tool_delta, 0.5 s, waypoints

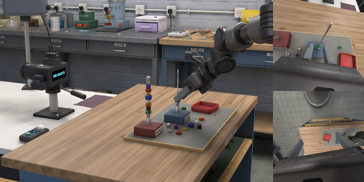R 463 130 1628, 0 100 0, -25 0 -97, 110. L 148 416 1500, -59 71 39, 56 0 83, 33. Camera 517, 0 25 97, 100 1 0

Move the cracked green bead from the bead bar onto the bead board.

R500501500 L505500511500500500500
